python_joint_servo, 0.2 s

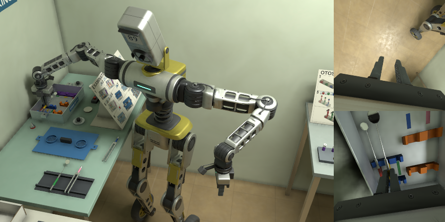R joints 101 113 -121 70 -87 69 -62, 137 -700 877, 0 0 -100, -33 94 0, 6. L joints 93 110 -105 123 -98 80 -44, 248 458 948, 1 0 -100, -85 -52 -1, 29. Torso joints 464. Base. Camera 1185 808 2105, -67 -43 -61, -53 85 -1
right.servo_j([1.765, 1.975, -2.115, 1.220, -1.516, 1.200, -1.079])
right.gripper.move(0.006)
left.servo_j([1.622, 1.917, -1.835, 2.155, -1.712, 1.397, -0.766])
left.gripper.move(0.029)
torso.move(0.464)
base.move(0.000, 0.000, 0.000)

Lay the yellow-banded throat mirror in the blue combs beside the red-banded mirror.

right.servo_j([1.770, 1.968, -2.133, 1.213, -1.509, 1.189, -1.080])
right.gripper.move(0.000)
